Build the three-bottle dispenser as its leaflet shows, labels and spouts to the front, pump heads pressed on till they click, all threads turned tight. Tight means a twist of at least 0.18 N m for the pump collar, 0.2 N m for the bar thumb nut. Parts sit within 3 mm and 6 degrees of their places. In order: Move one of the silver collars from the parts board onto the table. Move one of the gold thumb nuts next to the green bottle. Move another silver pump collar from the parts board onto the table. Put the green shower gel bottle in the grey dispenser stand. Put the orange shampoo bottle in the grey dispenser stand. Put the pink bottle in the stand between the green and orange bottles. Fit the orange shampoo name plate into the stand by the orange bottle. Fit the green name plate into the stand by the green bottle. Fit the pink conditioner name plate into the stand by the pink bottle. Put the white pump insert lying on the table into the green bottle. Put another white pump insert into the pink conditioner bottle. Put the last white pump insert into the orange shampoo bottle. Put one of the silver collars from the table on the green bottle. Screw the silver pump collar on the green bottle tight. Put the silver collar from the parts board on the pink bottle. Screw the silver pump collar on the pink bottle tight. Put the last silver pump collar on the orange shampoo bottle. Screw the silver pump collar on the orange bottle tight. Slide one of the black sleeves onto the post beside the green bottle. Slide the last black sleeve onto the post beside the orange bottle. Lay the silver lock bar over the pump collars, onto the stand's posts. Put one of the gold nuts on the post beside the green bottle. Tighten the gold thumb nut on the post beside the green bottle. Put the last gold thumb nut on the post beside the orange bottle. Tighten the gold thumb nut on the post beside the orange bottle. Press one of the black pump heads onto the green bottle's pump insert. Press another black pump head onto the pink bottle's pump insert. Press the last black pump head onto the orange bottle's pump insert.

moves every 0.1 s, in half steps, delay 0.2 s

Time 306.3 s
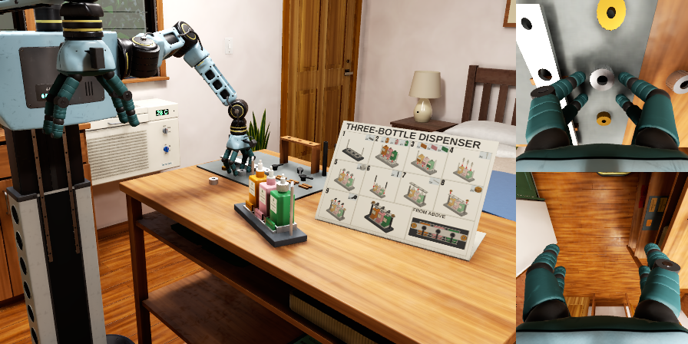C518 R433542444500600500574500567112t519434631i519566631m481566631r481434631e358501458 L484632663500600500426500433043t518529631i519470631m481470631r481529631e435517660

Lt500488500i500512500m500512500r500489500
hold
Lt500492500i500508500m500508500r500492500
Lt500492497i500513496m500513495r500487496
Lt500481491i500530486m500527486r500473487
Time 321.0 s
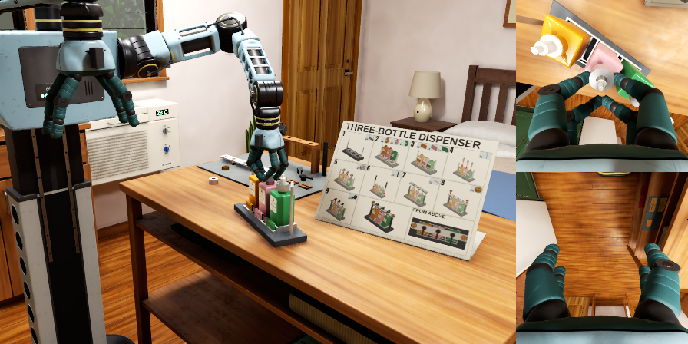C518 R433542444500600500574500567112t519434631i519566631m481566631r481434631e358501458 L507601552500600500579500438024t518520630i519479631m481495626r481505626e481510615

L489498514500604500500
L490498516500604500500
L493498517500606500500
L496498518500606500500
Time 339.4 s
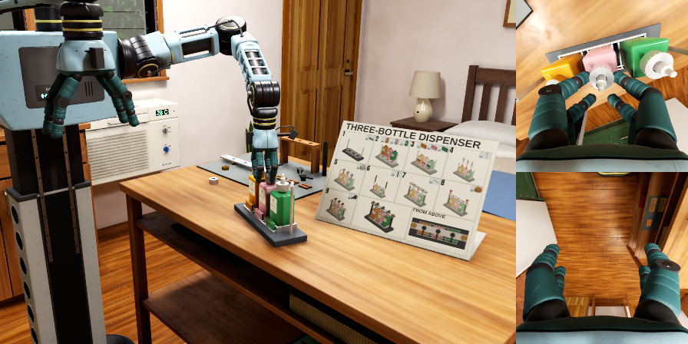C518 R433542444500600500574500567112t519434631i519566631m481566631r481434631e358501458 L506602555500600501518501402026t519521631i519478632m481486629r481514630e480513619

Lt499470485i500544471m500527481r500473481
Lr500473481
hold
hold
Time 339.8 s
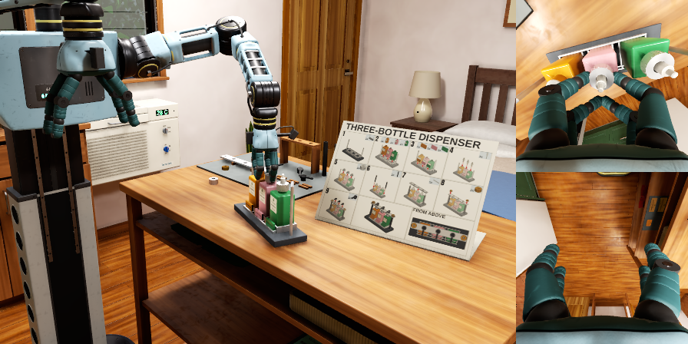C518 R433542444500600500574500567112t519434631i519566631m481566631r481434631e358501458 L506602555500600501518501402024t519519630i519479631m481495625r481505625e480513619

L496498505497528499500
L494498510497558499500
L496498513498582501500
L498498514498590501500
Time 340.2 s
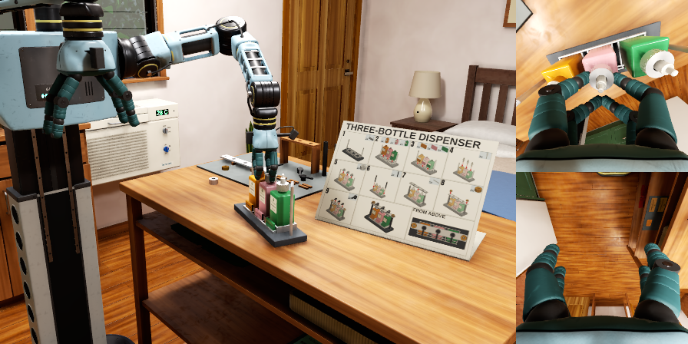C518 R433542444500600500574500567112t519434631i519566631m481566631r481434631e358501458 L506602555500600500512500401024t518519630i519479631m481495626r481505626e480513619

L501498515500594500500
L503498514499594498500e497516515
L505498513499596498500
L504498512500590500500
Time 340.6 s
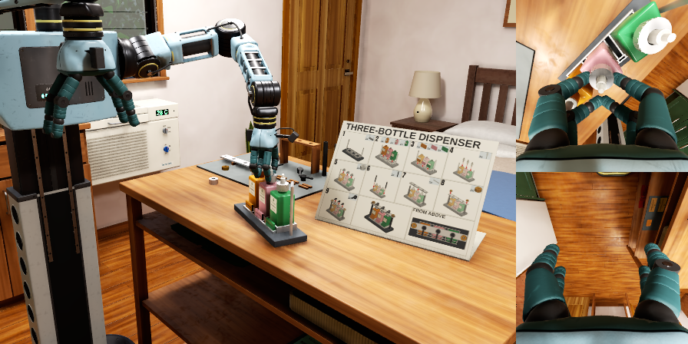C518 R433542444500600500574500567112t519434631i519566631m481566631r481434631e358501458 L506602557500600500464500407024t518519630i519479631m481495626r481505626e480514622

L503498510500566500500
hold
hold
Lt501471485i499544470r500473480
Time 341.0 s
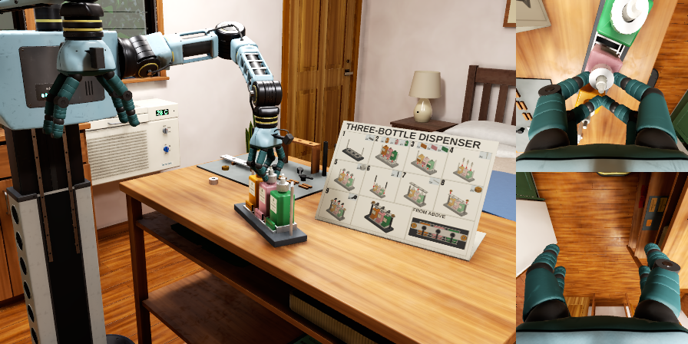C518 R433542444500600500574500567112t519434631i519566631m481566631r481434631e358501458 L507602559500600500427500432024t518519630i519479631m481495626r481505626e479516624

hold
hold
hold
L496498502498510501500
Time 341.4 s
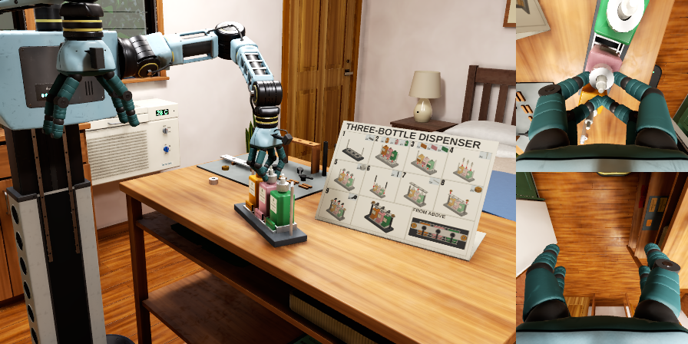C518 R433542444500600500574500567112t519434631i519566631m481566631r481434631e358501458 L507602559500600500424500435024t519519630i519479631m481495626r481505626e479516624

L498498501498518501500
L498498501500522500500
L499498503500524500500
L499498503500526500500
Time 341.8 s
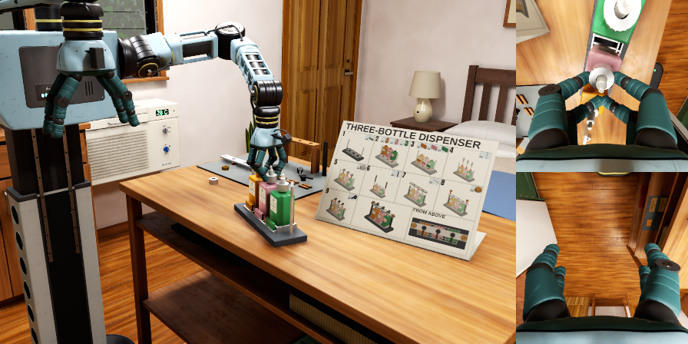C518 R433542444500600500574500567112t519434631i519566631m481566631r481434631e358501458 L507602559500600500421500439024t519519630i519479631m481495626r481505626e479517624

L499498503500526500500
L499498503500526500500
L499496503500528500500
L501496502498528501500
